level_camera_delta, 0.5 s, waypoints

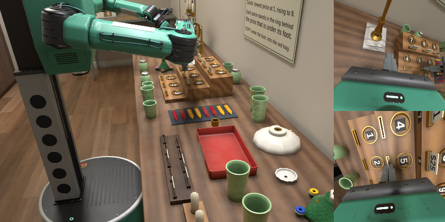R 58 448 1331, -2 98 17, 99 0 13, 1. L 40 369 1605, 69 70 -16, 5 -27 -96, 0. Base. Camera 1313, -3 46 89, 100 6 0

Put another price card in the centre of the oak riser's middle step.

R499510498500500500499 L500500500500500500501 B500500500
